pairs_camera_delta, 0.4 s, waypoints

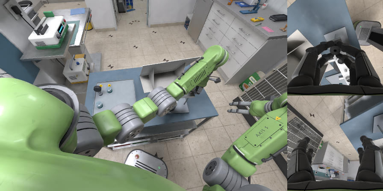R 503 81 523, 30 22 93, -89 -27 36, 126, tips 18 -74 147, 18 74 147, -18 74 147, -18 -74 147. L 311 -33 686, 0 54 84, -35 79 -50, 4, tips 18 10 146, 18 -10 146, -18 -10 146, -18 10 146. Base. Head 23 57. Camera 765, 0 -54 -84

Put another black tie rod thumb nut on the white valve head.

R: position x=+0 y=+0 z=+0 thumb thumb_x=+0 thumb_y=+0 thumb_z=+0 ring ring_x=+0 ring_y=+0 ring_z=+0 | L: position x=+0 y=+4 z=+6 rotation rx=-0.3 ry=-0.5 rz=-0.4 grip=-4 thumb thumb_x=+0 thumb_y=-4 thumb_z=-2 index index_x=+0 index_y=+5 index_z=-2 middle middle_x=+0 middle_y=+5 middle_z=-2 ring ring_x=+0 ring_y=-4 ring_z=-2 | base forward=-1 left=+0 turn_left=+0.0 | head pan=-0.1 tilt=+0.0
